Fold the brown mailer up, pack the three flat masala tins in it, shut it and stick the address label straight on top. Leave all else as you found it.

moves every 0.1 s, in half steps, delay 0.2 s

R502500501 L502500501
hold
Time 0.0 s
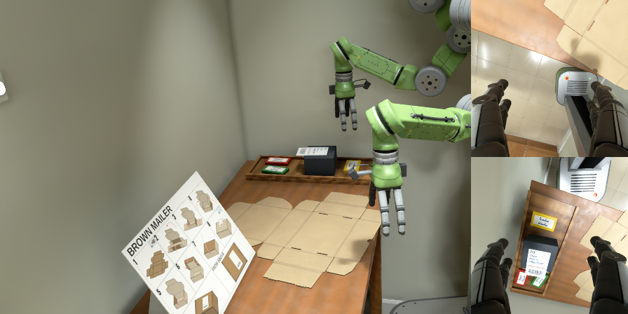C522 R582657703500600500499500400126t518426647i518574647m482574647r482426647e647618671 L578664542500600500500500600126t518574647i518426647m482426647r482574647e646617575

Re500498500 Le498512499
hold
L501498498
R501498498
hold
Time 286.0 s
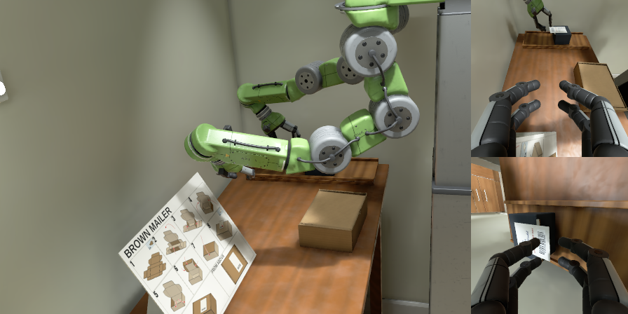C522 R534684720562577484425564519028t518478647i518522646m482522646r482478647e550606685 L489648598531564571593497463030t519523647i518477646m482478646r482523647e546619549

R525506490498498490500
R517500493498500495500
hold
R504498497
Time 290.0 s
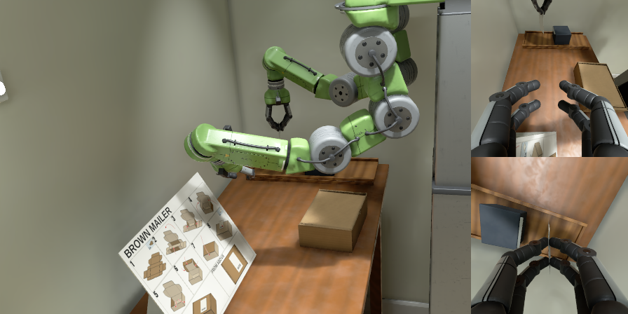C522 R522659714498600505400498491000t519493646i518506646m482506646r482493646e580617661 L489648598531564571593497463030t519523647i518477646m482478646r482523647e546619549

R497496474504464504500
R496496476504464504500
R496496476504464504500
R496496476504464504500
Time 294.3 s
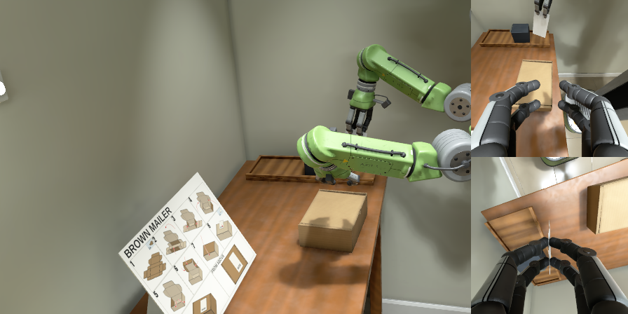C522 R584656671480598507444494418000t519493646i518506646m482507646r482493646e654625625 L555648571531564570593497462030t519523647i518477646m482478646r482523647e611619523

hold
hold
hold
hold
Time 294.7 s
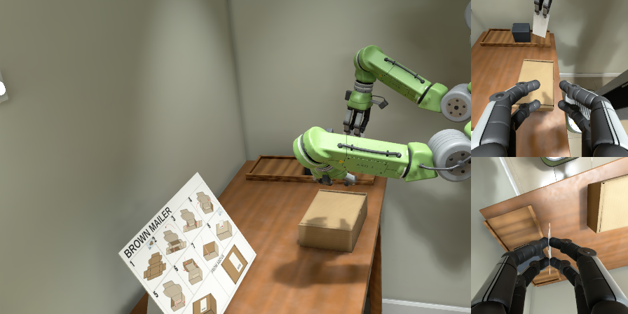C522 R584656671480598507444494418000t519493646i518506646m482507646r482493646e654625624 L554648571531564570593497462030t519523647i518477646m482478646r482523647e611619523

hold
R487502485509488500500 L496508503
R477502466519476503500 L494514504
R473502460523472503500 L493516505
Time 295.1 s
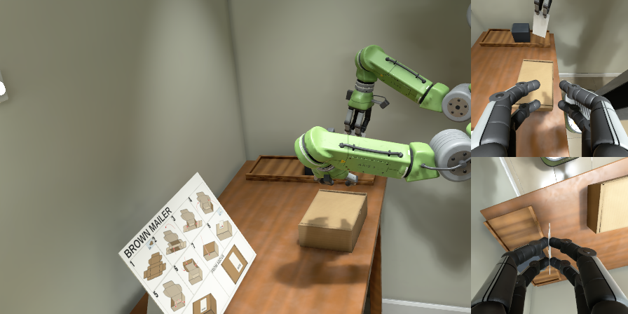C522 R584657671480598508445495417000t519493646i518506646m482507646r482493646e654625624 L554649572531564570593497462030t519523647i518477646m482478646r482523647e611620523

R473502460523474503500 L493516505
R471502461522472504500 L493516505
R470504462521472504500 L492516507501500503500
R471504463521472502500 L490516506
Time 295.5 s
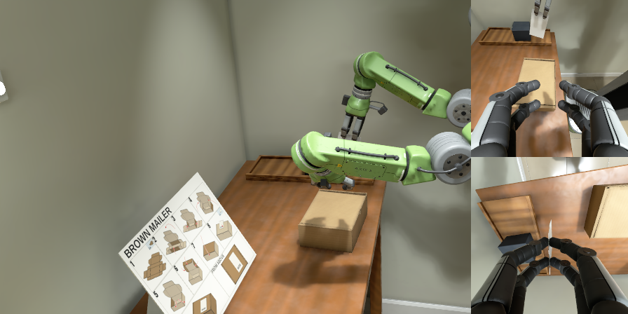C522 R577657663475595520463509408000t519493646i518506646m482507646r482493646e657630620 L552652573531564570592497462030t519523647i518477646m482478646r482523647e609622523

R471504463521472502500 L492516507
R472504462522474504500 L492516507
R474504462522474504500 L493516505
R477504462521472502500 L493516505
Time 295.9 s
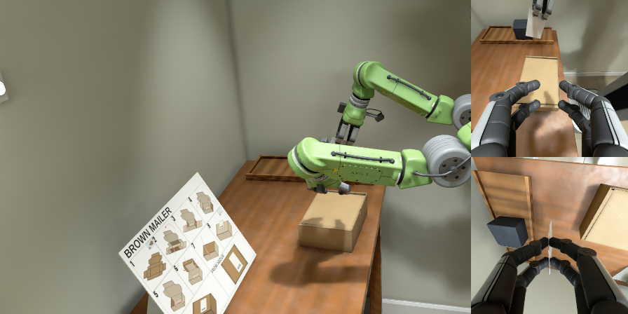C522 R571658656470591528481523405000t519493646i518506646m482507646r482493646e658632618 L550656574531564571592498462030t519523647i518477646m482478646r482523647e607623524

R479506461521472502500 L493518505
R484506461522472504500 L492516507499500502500
R487506460522472504500 L492516507
R488506458521472502500 L492516507
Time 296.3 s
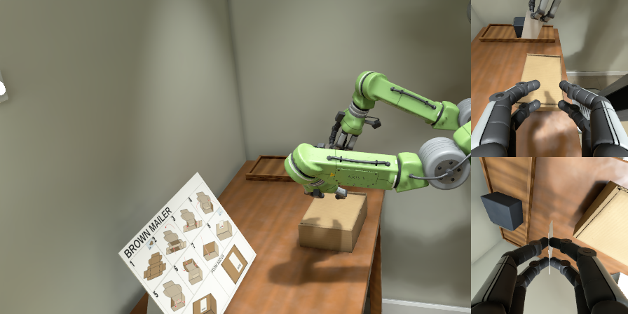C522 R564659646460584537502541409000t519493646i518506646m482507646r482493646e662635615 L547660576531564571592498462030t519523647i518477646m482478646r482523647e605625524

R489508459521472502500 L493516505
R492508458521472504500 L492516507501500503500
R495508457521472504500 L492518507
R499508457523472503500 L492516507
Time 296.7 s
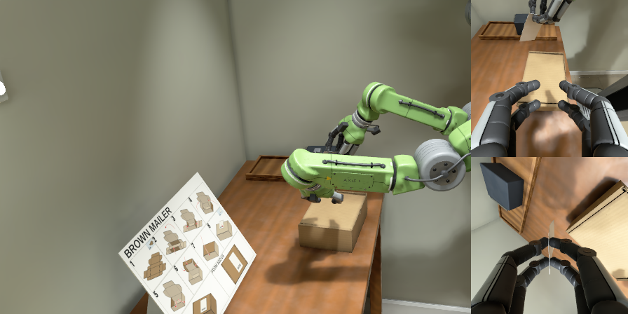C522 R561661638450577541520556419000t519493646i518506646m482507646r482493646e666636615 L545664578531564570592498462030t519523647i518477646m482478646r482523647e603626525

R502510456523474503500 L492516507
R505510455521474504500 L492516507
R505508453521472504500 L492516507
R507510454521472502500 L493516505
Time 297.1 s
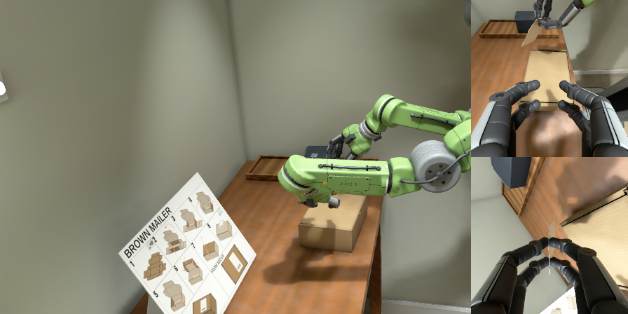C522 R560663629442569542532567433000t519493646i518506646m482507646r482493646e671637615 L543668579530564570592499461030t519523647i518477646m482478646r482523647e601626526

R507510454521472502500 L493516505
R509510455522472504500 L492516507501502503500
R510510454522472504500 L492516507
R507510454521472502500 L492516507
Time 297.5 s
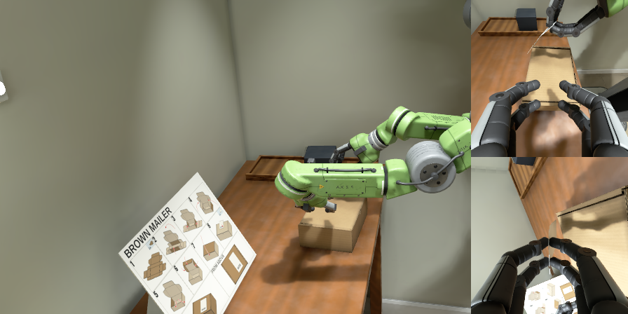C522 R561665617431560539544579456000t519493646i518506646m482507646r482493646e677638618 L541672581530564570592499461030t519523647i518477646m482478646r482523647e598627526

R506510456520474501500 L492514507
R506508474513484502500 L496510503
R504502491504494502500 L500502500
hold
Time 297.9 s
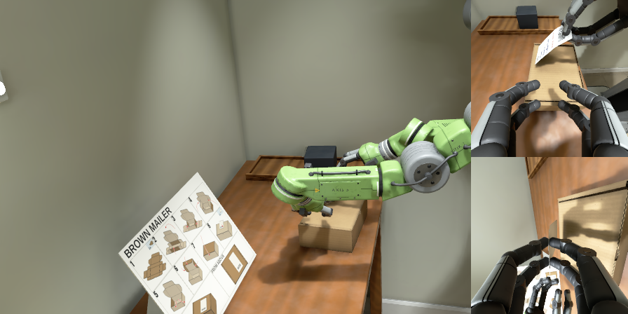C522 R562666609423554534549584477000t519493646i518506646m482507646r482493646e679638620 L539676582531564570592500460030t519523647i518477646m482478646r482523647e596626527

hold
hold
hold
R501500503 L502498501
